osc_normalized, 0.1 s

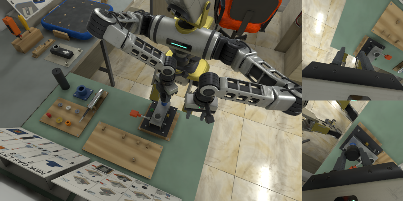R 256 14 913, 0 0 -100, 53 85 0, 40. L 343 182 991, 0 -1 -100, 33 -94 1, 46. Base. Camera 766 188 1665, -51 -25 -83, -45 89 1

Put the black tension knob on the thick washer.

[0.000, 0.000, 0.000, 0.000, 0.000, -0.011, 0.09, 0.000, 0.000, 0.000, 0.000, 0.000, 0.000, 0.17, 0.000, 0.000, 0.000]
